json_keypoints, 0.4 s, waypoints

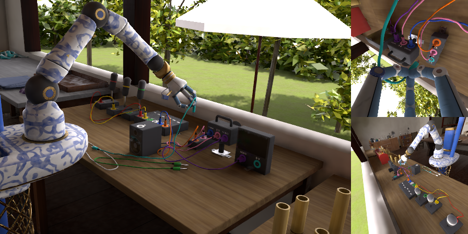R 648 -185 966, 43 -57 -70, 53 79 -32, 0, tips 0 -9 134, 5 3 131, -8 6 134. Base. Camera -425 -1163 1376, 67 68 -31, 72 -69 5
{"arm": {"points": [597.1, -116.9, 1049.9, 642.9, -193.5, 969.0, 653.7, -177.4, 962.5], "thumb": [0.0, -8.9, 133.9], "index": [4.9, 3.1, 130.9], "middle": [-7.7, 6.4, 134.4]}, "base": [0.0, 0.0, 0.000]}

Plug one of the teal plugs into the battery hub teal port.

{"arm": {"points": [682.7, -123.8, 1017.3, 736.5, -195.4, 936.8, 745.4, -178.6, 930.3], "thumb": [0.0, 0.5, 126.8], "index": [-4.0, -1.9, 124.8], "middle": [4.8, -2.6, 123.8]}, "base": [0.0, 0.1, 0.000]}
